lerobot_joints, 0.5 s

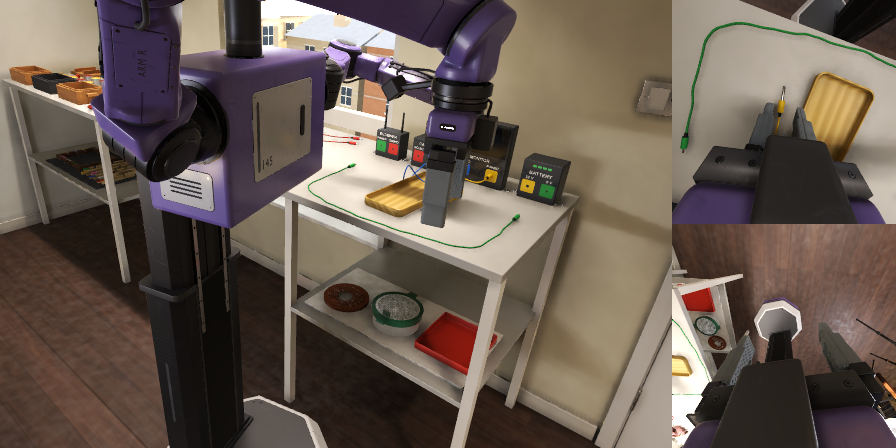R joints 152 29 43 107 -15 -89 74, 443 -138 296, 1 0 -100, 0 -100 0, 94. L joints 76 110 92 113 -39 -96 -69, 318 463 100, -4 -36 -93, -99 13 -1, 30. Torso joints 808. Base. Camera 541 -715 537, -35 82 -45, 91 42 5
{"right_j1.pos": 152.4, "right_j2.pos": 28.9, "right_j3.pos": 43.3, "right_j4.pos": 106.5, "right_j5.pos": -14.6, "right_j6.pos": -88.9, "right_j7.pos": 73.8, "right_grip.pos": 100, "left_j1.pos": 76.5, "left_j2.pos": 109.6, "left_j3.pos": 91.6, "left_j4.pos": 113.0, "left_j5.pos": -39.2, "left_j6.pos": -96.1, "left_j7.pos": -69.3, "left_grip.pos": 32, "t1.pos": 808.0, "forward.pos": 0.0, "left.pos": 0.0, "turn_left.pos": 0.0}

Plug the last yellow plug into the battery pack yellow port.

{"right_j1.pos": 152.3, "right_j2.pos": 28.7, "right_j3.pos": 43.3, "right_j4.pos": 106.4, "right_j5.pos": -14.5, "right_j6.pos": -88.9, "right_j7.pos": 73.9, "right_grip.pos": 100, "left_j1.pos": 76.5, "left_j2.pos": 110.0, "left_j3.pos": 91.4, "left_j4.pos": 113.1, "left_j5.pos": -39.2, "left_j6.pos": -96.0, "left_j7.pos": -69.5, "left_grip.pos": 32, "t1.pos": 808.1, "forward.pos": 1.3, "left.pos": 0.0, "turn_left.pos": 0.1}
